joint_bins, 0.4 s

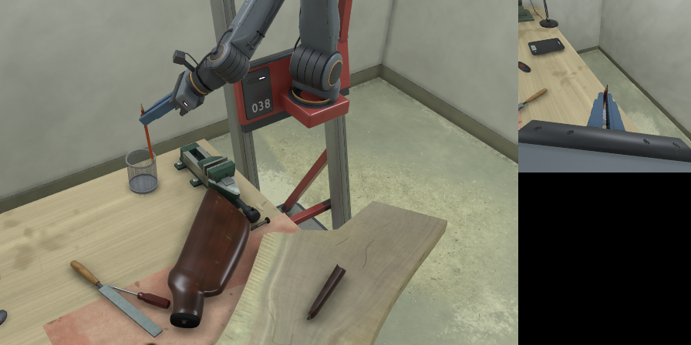R joints 71 3 125 -67 46 106, 47 -553 254, -51 -57 -65, -76 65 2, 7. Torso joints 618. Camera 1248 -1094 1141, -62 47 -63, 58 82 4

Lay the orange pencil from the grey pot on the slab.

112 145 93 214 142 55 14 128
